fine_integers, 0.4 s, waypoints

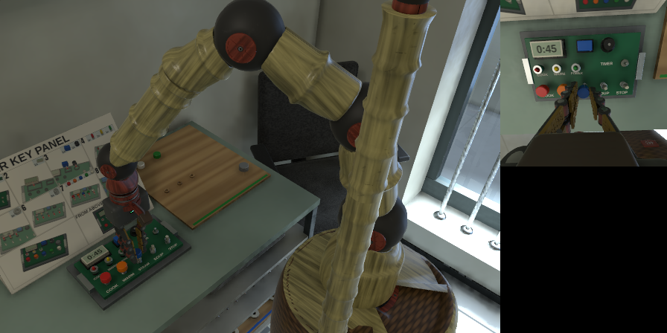R 490 262 75, -1 0 -100, 0 -100 0, 22. Base. Camera -213 612 946, 53 -57 -63, -72 -70 2
49006,26163,7476,-31387,0,95,2217,0,0,0

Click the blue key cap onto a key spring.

49039,25948,7497,-31378,-4,77,1267,10,-7,-1
